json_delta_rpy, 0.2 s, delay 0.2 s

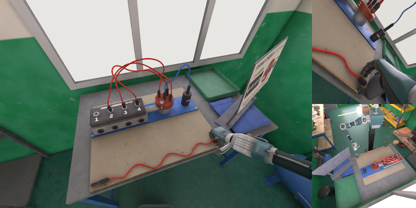R 445 -343 28, 9 -18 -98, 95 32 3, 32, tips 15 23 124, 24 70 125, 6 70 126, -10 40 66, -21 39 59. Base. Camera 131 -6 681, 67 0 -74, -1 -100 0

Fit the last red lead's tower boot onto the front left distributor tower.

{"arm": {"position": {"x": 0.3, "y": -0.7, "z": -1.0}, "grip": 0.22, "index": {"index_x": 0.0, "index_y": -1.5, "index_z": -0.7}, "middle": {"middle_x": 0.0, "middle_y": -1.4, "middle_z": 0.1}}}
